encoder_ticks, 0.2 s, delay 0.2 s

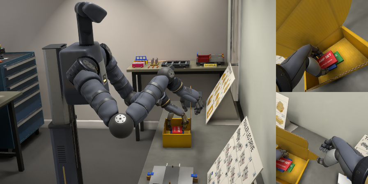R joints 47 45 -41 119 48 -82 62, 536 -148 213, 1 34 -94, 100 -4 0, 28, tips 15 25 125, 21 68 125, 4 69 125, -13 69 122, -28 71 110. L joints 25 16 -50 113 2 -92 50, 476 38 44, 0 0 -100, -100 5 0, 46, tips 16 -15 124, 21 -76 125, 4 -76 125, -13 -76 122, -27 -72 109. Torso joints 713. Base. Camera 446 -1647 736, -9 96 -28, 100 8 -6
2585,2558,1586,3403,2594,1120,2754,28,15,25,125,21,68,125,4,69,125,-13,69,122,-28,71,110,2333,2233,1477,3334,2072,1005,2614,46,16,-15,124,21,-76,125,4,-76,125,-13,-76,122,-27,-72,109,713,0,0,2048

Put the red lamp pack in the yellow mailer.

2592,2543,1579,3395,2582,1113,2763,28,15,25,125,21,68,126,4,68,125,-13,69,122,-27,71,110,2333,2233,1477,3334,2072,1005,2614,51,16,-11,125,21,-79,125,4,-79,125,-13,-79,122,-27,-76,109,713,0,0,2048
